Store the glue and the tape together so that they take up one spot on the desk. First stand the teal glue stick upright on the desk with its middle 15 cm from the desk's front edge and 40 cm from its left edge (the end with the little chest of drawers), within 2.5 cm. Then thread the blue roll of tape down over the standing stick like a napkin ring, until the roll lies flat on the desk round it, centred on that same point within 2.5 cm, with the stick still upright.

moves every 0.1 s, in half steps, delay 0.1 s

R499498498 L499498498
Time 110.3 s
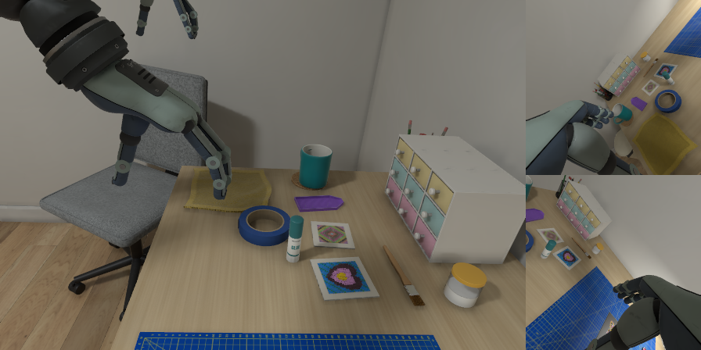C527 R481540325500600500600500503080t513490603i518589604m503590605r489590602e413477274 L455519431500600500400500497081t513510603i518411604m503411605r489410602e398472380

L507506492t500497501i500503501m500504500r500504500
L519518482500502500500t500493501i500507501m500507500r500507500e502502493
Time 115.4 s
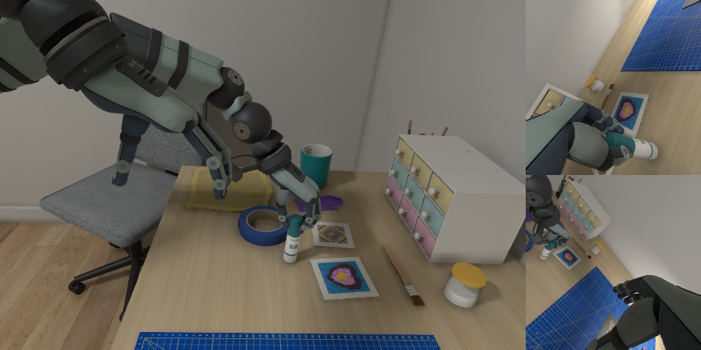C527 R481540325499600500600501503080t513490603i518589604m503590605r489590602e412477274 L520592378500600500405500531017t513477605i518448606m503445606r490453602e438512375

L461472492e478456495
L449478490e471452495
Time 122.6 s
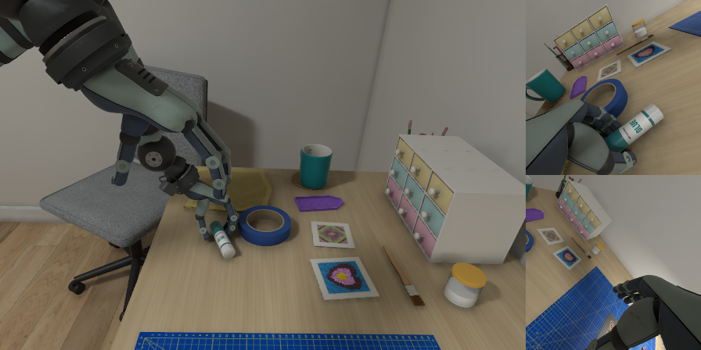C527 R481540325500600500600500503080t513490603i518589604m503590605r489590602e412477274 L483609392513595470408500461031t513483605i518440605m503440605r490439602e432499391

Lt500495500i500505500m500505500r500505500
Lt500495500i500505500m500505500r500505500
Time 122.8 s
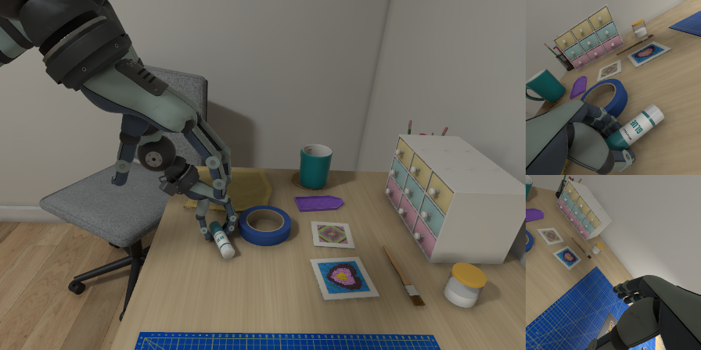C527 R481540325500600500600500503080t513490603i518589604m503590605r489590602e412477274 L483609392513595470408500461027t513482605i518442605m503442605r490441602e432499391

Lt500495500i500506500m500505500r500505500
Lt500499500i500501500m500505500r500505500
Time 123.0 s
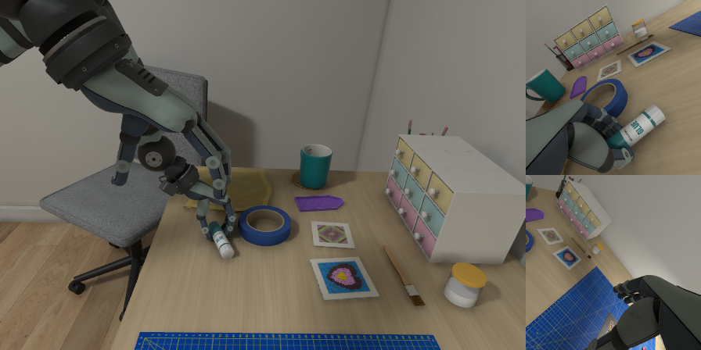C527 R481540325500600500600500503080t513490603i518589604m503590605r489590602e412477274 L483609392513595470408500461022t513480605i518445606m503445606r490445602e432499391

Lt500494498i500503499m500501499r500506500
Lt501486496i499506497m500502498
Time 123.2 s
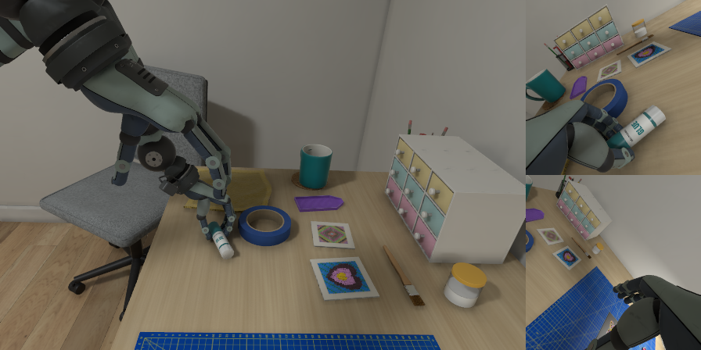C527 R481540325500600500600500503080t513490603i518589604m503590605r489590602e412477274 L483609392513595470408500461022t513480605i518445606m503447606r490447602e432499391

Lt502480494i499510497m500503498r500502499
Lm500504498r500503499
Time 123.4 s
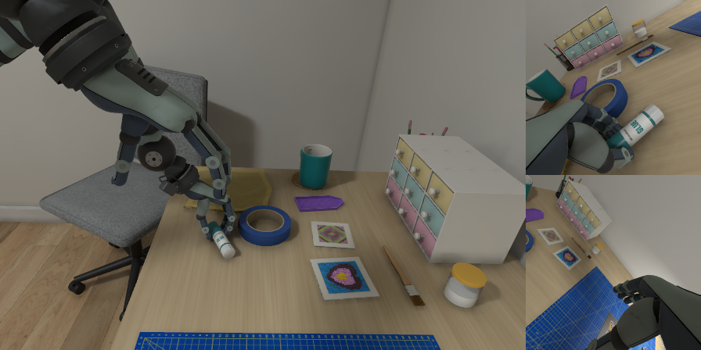C527 R481540325500600500600500503080t513490603i518589604m503590605r489590602e412477274 L483609393513595470408500461020t513479604i518445605m503446605r490448602e432499391

Lt501483495
Lt500484495i500511497m501505498r500502499
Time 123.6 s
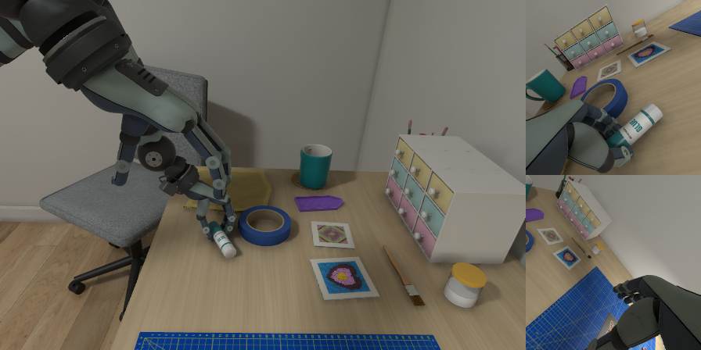C527 R481540325500600500600500503080t513490603i518589604m503590605r489590602e412477274 L483609392513595470408500461019t514477604i517445605m503446605r489448602e432499391

hold
hold
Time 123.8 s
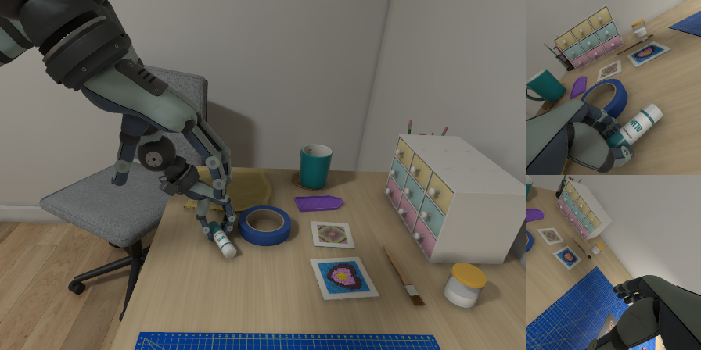C527 R481540325500600500600500503080t513490603i518589604m503590605r489590602e412477274 L483609392513595470408500461019t514477604i517445605m503446605r489448602e432499391

L497486500
L497472500502500499500
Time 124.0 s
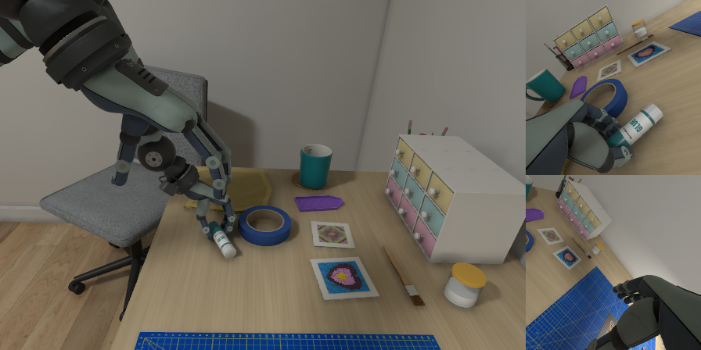C527 R481540325500600500600501503080t513490603i518589604m503590605r489590602e412477274 L483609392513595470408500461019t514477604i518445606m504446605r489448602e432499391

L499464498508506497500
L498462497512512493500
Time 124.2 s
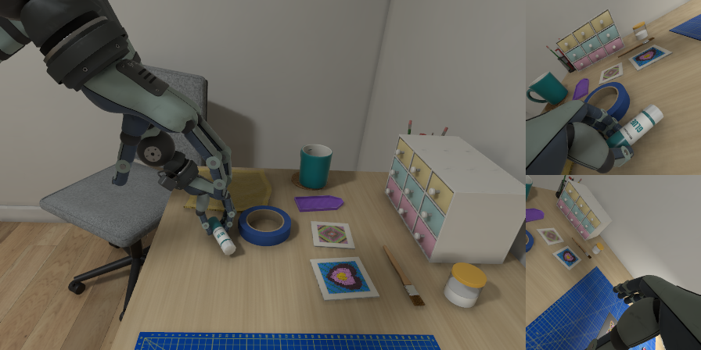C527 R481540325499600500600501503080t513490603i518589604m503590605r489590602e412477274 L483606393513595471408501461019t514478604i518445605m504446605r489448602e431496391

L498468497520518490500
L498474497524522489500
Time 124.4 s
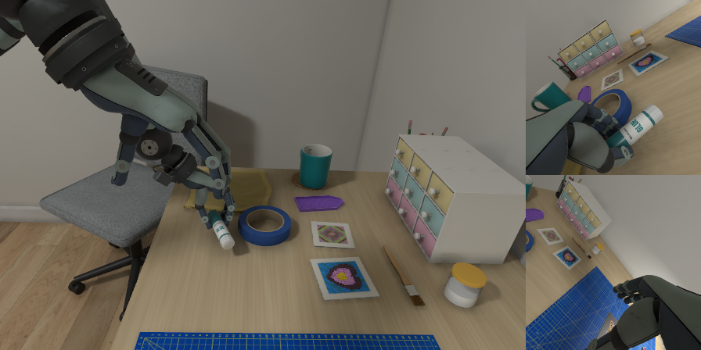C527 R481540325500600500600500503080t513490603i518589604m503590605r489590602e412477274 L483601393515596478405508469019t514478604i518445605m504446605r489448602e428493388

L499476496526522487500t499484495
L498478494524522486500
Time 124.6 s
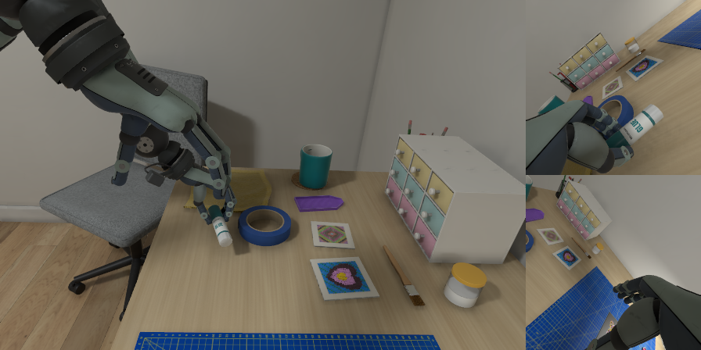C527 R481540325500600500600500503080t513490603i518589604m503590605r489590602e412477274 L483599392518597486404515478019t514478604i518445605m504446605r489448602e427491385

L498480494524522486500
L498480494526522487500
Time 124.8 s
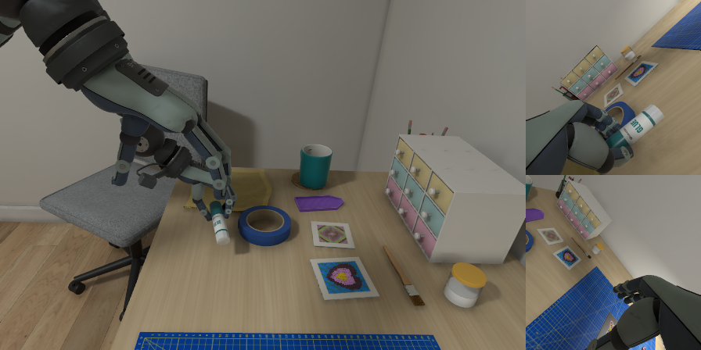C527 R481540325500600500600500503080t513490603i518589604m503590605r489590602e412477274 L483597392523597493403522488019t513478604i518445605m504446605r489448602e426491383

L497482492526524487500
L498484491524524486500
